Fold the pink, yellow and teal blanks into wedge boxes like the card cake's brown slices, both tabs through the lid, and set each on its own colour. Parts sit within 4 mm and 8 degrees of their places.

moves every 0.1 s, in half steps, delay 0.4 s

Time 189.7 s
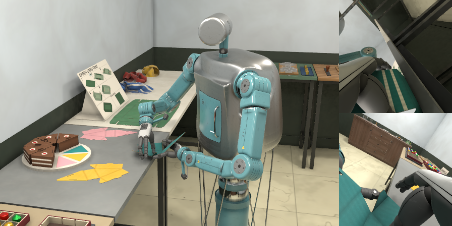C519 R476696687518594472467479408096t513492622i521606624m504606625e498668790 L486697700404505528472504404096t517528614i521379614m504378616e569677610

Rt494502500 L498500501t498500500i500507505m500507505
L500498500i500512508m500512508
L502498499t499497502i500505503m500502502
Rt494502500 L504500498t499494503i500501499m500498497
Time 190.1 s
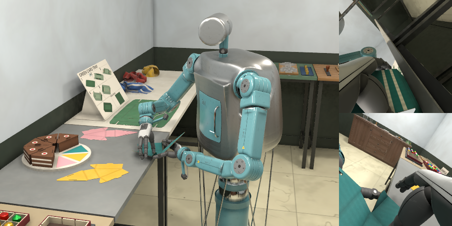C519 R476696687517594472467479408096t513492622i521606624m504606625e498668790 L486697700404505528472504404096t517528614i521379614m504378615e569677610

Lt499489506i500503500m500499498
L502500499t499489505i500504501m500502500
Rt495502500 L502500499t499490505
Lt500491503i500504502m500503501
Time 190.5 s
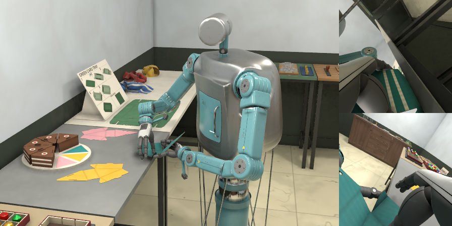C519 R476696687517594472467478408096t514492623i521606624m504606625e498668790 L486697700404505529472504404096t516527614i521386620m504385621e570677610

R499516503 Lt500494502m500501501
R499512503t496501500 Lt500499500i500500501
R493510503 L492502501
R483510505 L483502505t500499500i500501500
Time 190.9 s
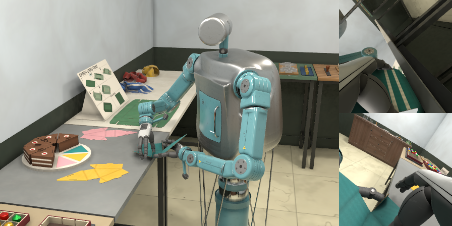C519 R476696688517594472467479408096t514492623i521606624m504606625e498667790 L487697700404505528472503404096t515519619i521388619m504385619e571677609

R474510509 L473500507i500503501m500502501
R466510512t496501500 L465500511t500497501
R462510512 L462502512
R462510512 L462500512
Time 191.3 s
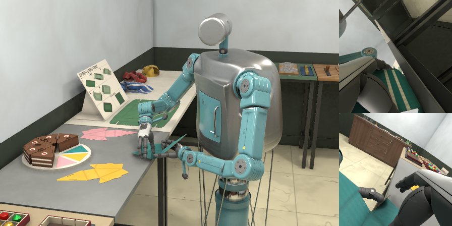C519 R475696688517594471467478408096t515492623i521606624m504606625e498667791 L486697700404505528472503404096t515517619i521388620m504386620e570677609

R464510511t497500500 L463502510
R466510512 L466502508
R478510510t497500500 L477500508
hold
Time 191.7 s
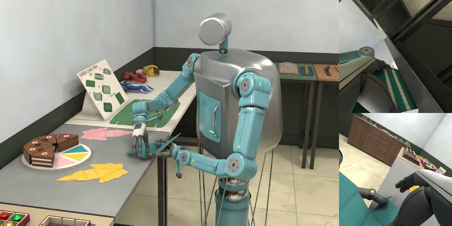C519 R468696690517594471467478408096t515493623i521606624m504606625e496665791 L479697702404505528472503404096t515515620i521390621m504387621e564677612

R498510501
hold
L497502499
Rt497500500
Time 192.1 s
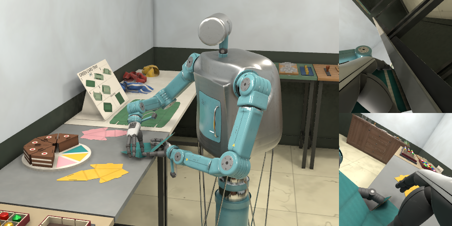C519 R462696692517594471467477408096t515493623i521606624m504606625e493663791 L474697704404505528472503404096t515515620i521390621m504387621e559677614

hold
hold
hold
hold
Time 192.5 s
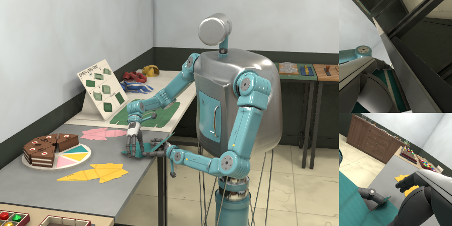C519 R462696691517594471467477408096t516493623i521606624m504606625e493663791 L474697704404505528472503404096t515514620i521390621m504388621e558676614

hold
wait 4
Rt498500500
hold
hold
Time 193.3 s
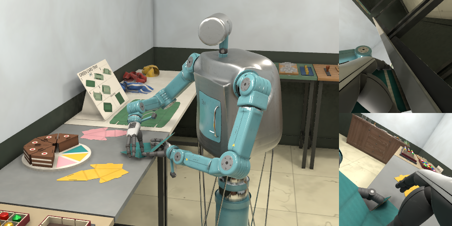C519 R462696691517594471467477408096t516493623i521606624m504606625e493663791 L474697704404505528472503404096t515514620i521390621m504387621e558676614

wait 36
Rt498499500
hold
hold
hold
hold
hold
hold
hold
Rt498500500
hold
hold
Rt498499499
hold
hold
Rt498500500
hold
hold
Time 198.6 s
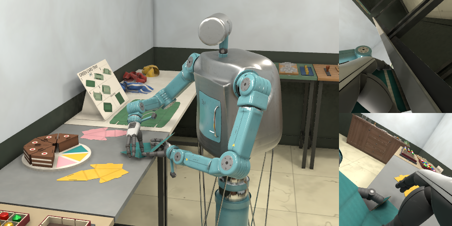C519 R462696691517594471467477408096t516494624i521606624m504606625e493663791 L474697704404505528472503404096t515514620i521390621m504387621e558676614

hold
hold
hold
hold
hold
hold
hold
hold
hold
hold
hold
hold
hold
hold
hold
hold
hold
hold
hold
hold
hold
hold
hold
Rt497500500
hold
hold
hold
hold
hold
hold
hold
hold
hold
hold
hold
hold
hold
hold
hold
hold
hold
hold
hold
hold
hold
Rt498500500
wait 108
L517500495500498500500
L537502490500496500500t500504499i500497498m500497498
L551502487500496500500t501510496i500491495m500493496
Rt497500499 L553504486t500512495i500489494m500491496
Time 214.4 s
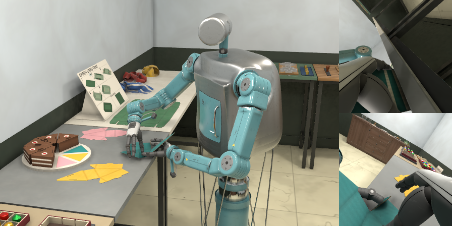C519 R462696692517594471467477408096t516494624i521606624m504606625e493663791 L474697704404505528472503404096t515514620i521390621m504388621e558676614

L545520489500498500500t500509495m500494497
R501510502 L531536491t498505496
R500500504 L514548496500498500500t499502498
R497492508 L502550499t500501499
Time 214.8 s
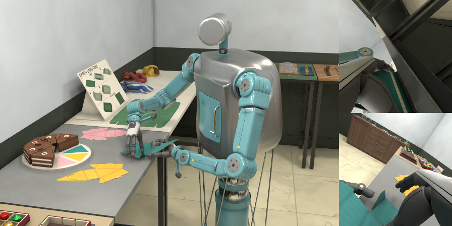C519 R462696691517594471467477408096t516493624i521606624m504606625e493663791 L480697702404505526474503404096t516518619i521387619m504385619e566678613

R487490510 L494542502
R481496511t501496501 L493532503
R483508507 L496518502
R493514503t502496500 L498506501e493500499
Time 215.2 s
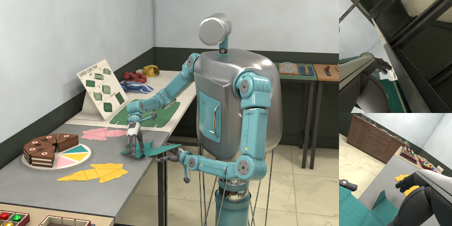C519 R462696692517594471467478408096t516494623i521606624m504606625e493663792 L487702700403505525475503403096t515527614i521379615m504379616e574679613

R498512501t501498500 L500502500e494498496
hold
Rt500498499
hold
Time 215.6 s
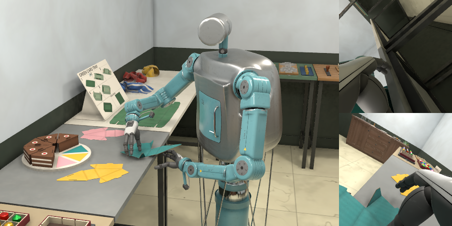C519 R459696694517594470467476408096t514490623i521606624m504606625e493662793 L486711700403505525475503403096t515528614i521379615m504379616e573681617

hold
Rt499499500
R504504500
R523504497
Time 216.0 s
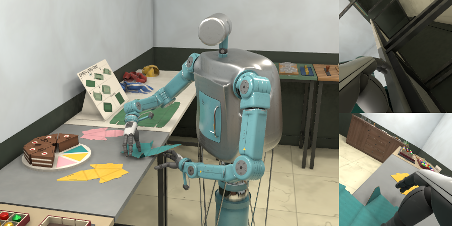C519 R459696694517594470467477408096t516489624i521606624m504606625e492662792 L486711700403505525475503403096t515528614i521379615m504379616e572680616

R542506491
R551506487t499502500
R553504486t500503501
R553506486
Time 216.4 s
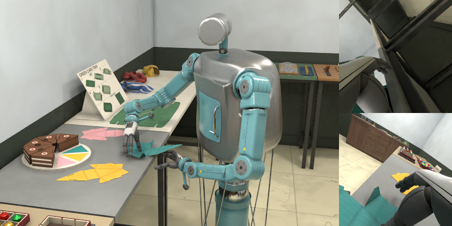C519 R459696694517594470467477408096t516486623i521606624m504606625e493662792 L486711700403505525475503403096t515528614i521379615m504379616e572680616

R549506487t501503501
R534506492t502504501
hold
Rt501504501
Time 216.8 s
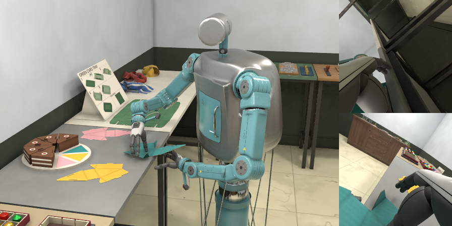C519 R468696692517594471468477408096t514486622i521606624m504606625e496664793 L486711700403505525475503403096t515528614i521379615m504379616e572680616

hold
Rt501504502
hold
R502504499
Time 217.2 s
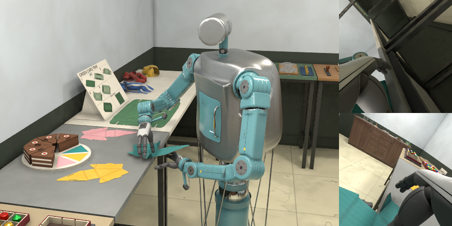C519 R475696690517594471468477408096t515487622i521606624m504606625e498666793 L486711700403505525475503403096t515528614i521379615m504379616e572680616

hold
R490504502
R474506505
R464506507
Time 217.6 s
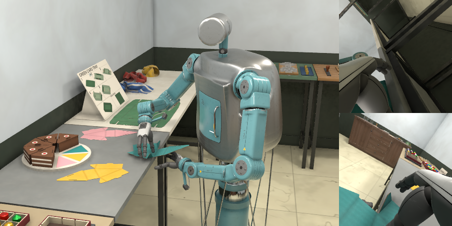C519 R475696690517594471468477408096t515487623i521606624m504606625e498666793 L486711700403505525475503403096t515528614i521379615m504379616e572680616

R461504510
R473504507t495503500
R488504503
Rt494502500
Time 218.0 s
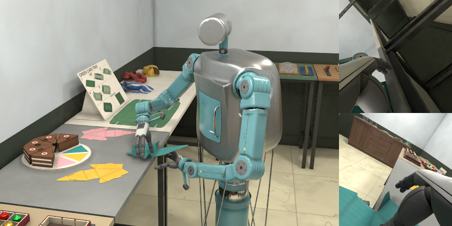C519 R471696691517594470467477408096t519488623i521606624m504606625e497665793 L487711700403505525475503403096t515528614i521379615m504379616e572680616

R498506501t493501500
Rt493501500
Rt492501499
hold
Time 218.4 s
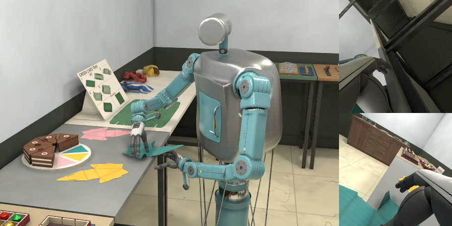C519 R467696692517594470467477408096t519489623i521606624m504606625e495664793 L486711700403505525475503403096t515528614i521379615m504379616e572680616

hold
hold
R500506500t497502500
Rt497503501
Rt497504501
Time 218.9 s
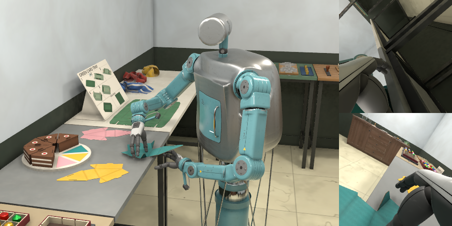C519 R467696692517594470467477408096t514489623i521606624m504606625e495663793 L486711700403505525475503403096t515528614i521379615m504379616e572680616

Rt498505501
Rt498504500
Rt499503500
Rt499503500
Rt499503501
Rt499503501
Rt500503501
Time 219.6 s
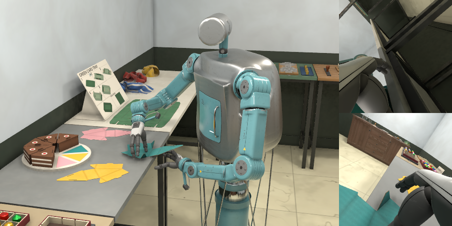C519 R467696692517594471467477408096t514490623i521606624m504606625e495663793 L486711701403505525475503403096t515528614i521379615m504379616e572680616

hold
R502506499
hold
hold
Rt500503500
Rt501503500
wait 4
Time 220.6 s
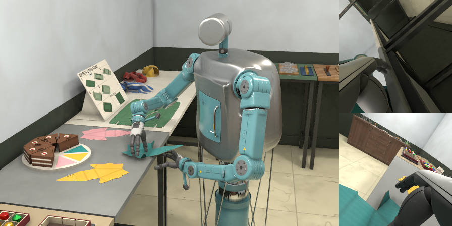C519 R467696692517594471467477408096t514490623i521606624m504606625e495663793 L486711701403505525475503403096t515528614i521379615m504379616e572680616

Rt501502501
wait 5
R500496500499500503500
R496488500502498506500
R485488496512496517500t500499500
R478498494521494528500t500496500
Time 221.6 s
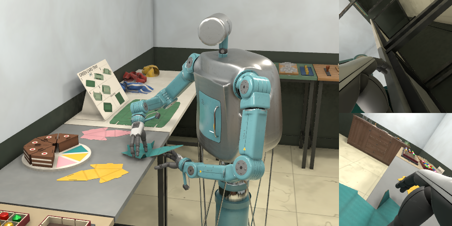C519 R466696692517594471468477408096t515491623i521606624m504606625e495663793 L486711701403505525475503403096t515528614i521379615m504379616e572680616

R478508494521494528500
R481514497517494523500t500496500
R489516500
R498516501
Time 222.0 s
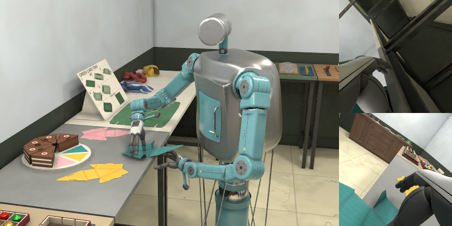C519 R464695692509597477472480406096t516492623i521606624m504606625e493663792 L486711701403505525475503403096t515528614i521379615m504379616e572680616

R500510500
R500506500501500502500
Rt500501500
hold
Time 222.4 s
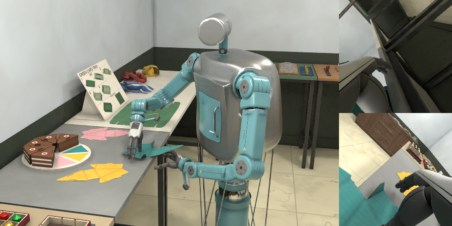C519 R461697692497599486477486404096t516487623i521606624m504606625e491663789 L486711700403505525475503403096t515528614i521379615m504379616e572680616

R503504501
R510504498t501501501
R518504497
R526504495t503501501
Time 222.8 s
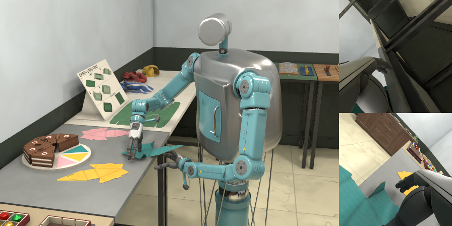C519 R460698692496599487477486404096t516487623i521606624m504606625e491663788 L486711700403505525475503403096t515528614i521379615m504379616e572680616

R532504493t502502501
R532504493
R534504492t503502501
R534504492
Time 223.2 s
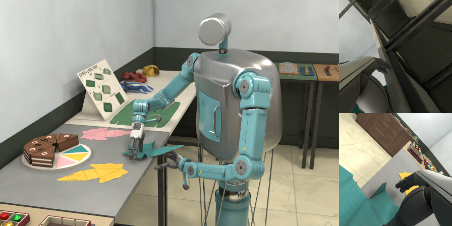C519 R463698691495599487477486404096t514487623i521606624m504606625e491664788 L486711700403505525475503403096t515528614i521379615m504379616e572680616

R532504493t504502501
R529504492
R525504493t504502501
R516504497t505502501
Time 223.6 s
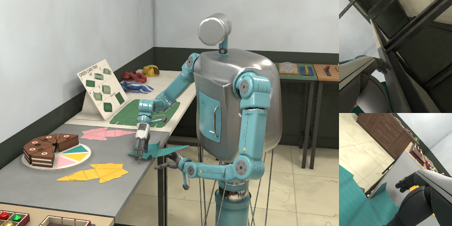C519 R469698690495599487477486404096t513487623i521606624m504606625e493666788 L486711701403505525475503403096t515528614i521379615m504379616e572680616

R508504499
hold
hold
hold
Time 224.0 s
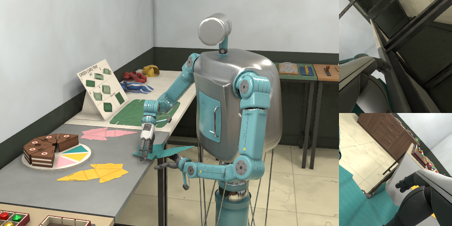C519 R474698689495599487477486404096t514488623i521606624m504606625e495668787 L486711700403505525475503403096t515528614i521379615m504379616e572680616

R501506502492500492500
R498508505485500480500t502502500
R495512509478502470500
R494514511475502467500
R497518512478500475500
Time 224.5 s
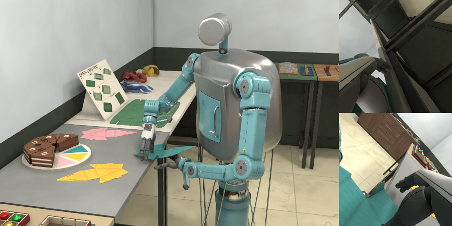C519 R474698689495599487477486404096t516488623i521606624m504606625e496668787 L486711700403505525475503403096t515528614i521379615m504379616e572680616

R501520508t503503501
R506520504
R510518502495502498500t501501501
R511518504
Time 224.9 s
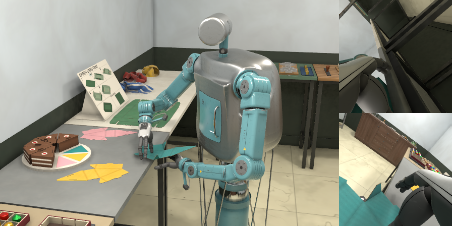C519 R474697689513596476474480406096t515487622i521606624m504606625e495665791 L487711700403505525475503403096t515528614i521379615m504379616e572680616

R511518504t501500500
hold
R508518503t502498499
Rt502497499
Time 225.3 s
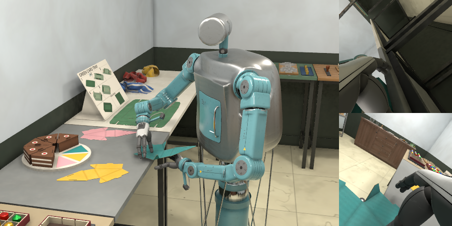C519 R474696690518595473473478406096t516490623i521606624m504606625e495664793 L486711700403505525475503403096t515528614i521379615m504379616e572680616

Rt503496499
hold
Rt503495499
Rt503495498
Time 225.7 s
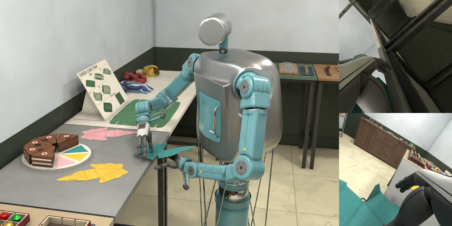C519 R474696690518595473473478406096t515491624i521606624m504606625e495663793 L486711700403505525475503403096t515528614i521379615m504379616e572680616

Rt503494498
hold
Rt504494498
Rt501497498
Rt499501500
R502514499t497504501
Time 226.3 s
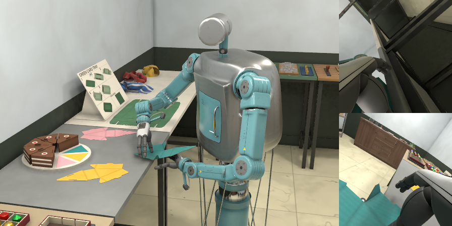C519 R474696690518595473473478406096t515490623i521606624m504606625e495663793 L486711700403505525475503403096t515528614i521379615m504379616e572680616

R503514501t496506502
R503516501t498507502
Rt495509503
Rt498509503
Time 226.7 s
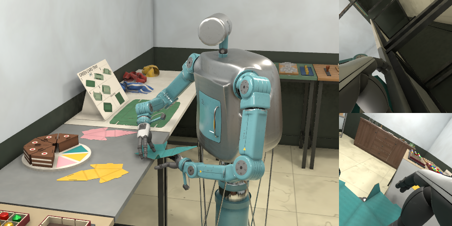C519 R475697691518594472472478406096t521482620i521606624m504606625e496664794 L486711700403505525475503403096t515528614i521379615m504379616e572680616

Rt495511504
Rt498511504
Rt495511503
Rt498510503
Rt496509502
hold
Rt497507502
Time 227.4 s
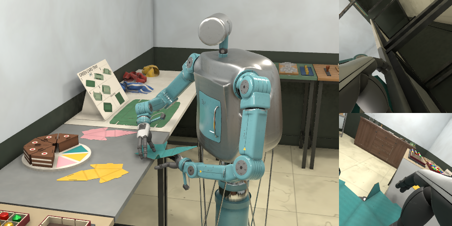C519 R474697691519595473472479406096t522483620i521606624m504606625e495664794 L487711701403505525475503403096t515528614i521379615m504379616e572680616

R504514494t496507502
Rt496506502
Rt497505501
Rt497505501
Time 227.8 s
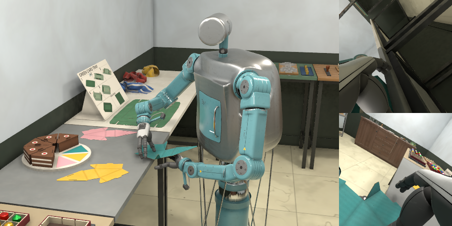C519 R474697691519595474472480406096t523485621i521606624m504606625e495663794 L487711701403505525475503403096t515528614i521379615m504379616e572680616

Rt496505502
Rt494505502
Rt493506502
hold
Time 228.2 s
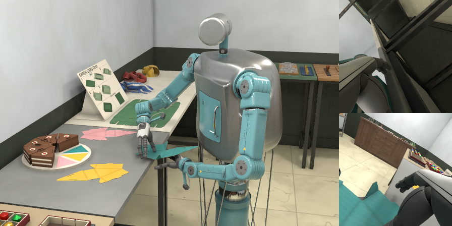C519 R475697691519595473472479406096t525488622i521606624m504606625e495663794 L487711701403505525475503403096t515528614i521379615m504379616e572680616

Rt492507501
Rt491507501
Rt490507501
Rt488506501
Rt487506501
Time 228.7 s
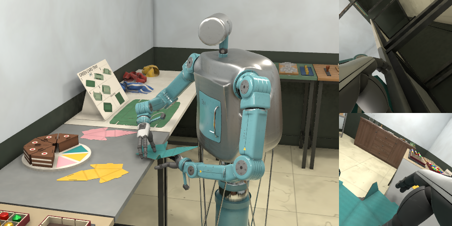C519 R475697691519594473472479406096t525487622i521606624m504606625e495664793 L487711701403505525475503403096t515528614i521379615m504379616e572680616

Rt486507501
Rt485507501
Rt485508501
Rt484508500
Rt484508500
R497516499t483508500
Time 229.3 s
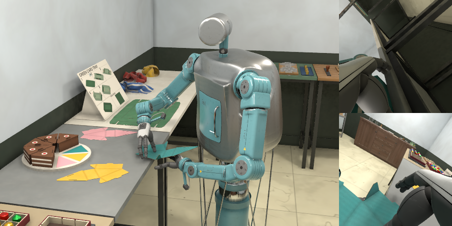C519 R475697691519594473472479406096t523488622i521606624m504606625e496664794 L487711701403505525475503403096t515528614i521379615m504379616e572680616

R497514499t482508500
hold
Rt487505500
hold
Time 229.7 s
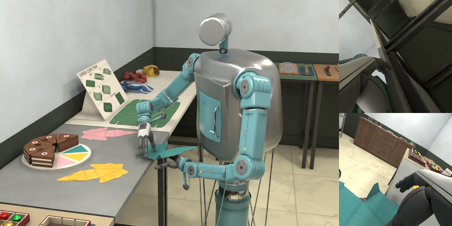C519 R475697691520594473471480406096t521488622i521606624m504606625e496664794 L487711701403505525475503403096t515528614i521379615m504379616e572680616

Rt489505500
R496516502
hold
hold
Rt490505500
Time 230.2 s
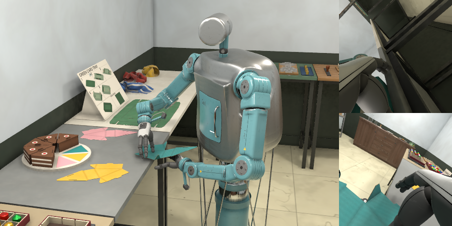C519 R475696691519594473471479407096t514491623i521606624m504606625e496664794 L487711700403505525475503403096t515528614i521379615m504379616e572680616

hold
hold
Rt491505500
Rt491504500
hold
hold
hold
Rt491503499
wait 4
Rt491504500
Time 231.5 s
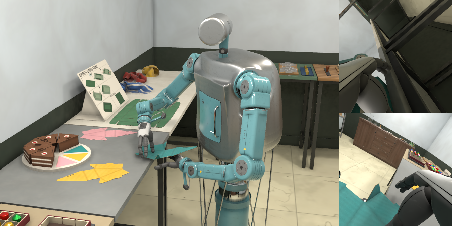C519 R475696691519594473471479407096t515491623i521606624m504606625e496664794 L487711700403505525475503403096t515528614i521379615m504379616e572680616

Rt490504500
hold
Rt488505500
Rt489504500
Rt490504500
Rt490503499
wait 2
R498516501t489503499
hold
Rt490503499
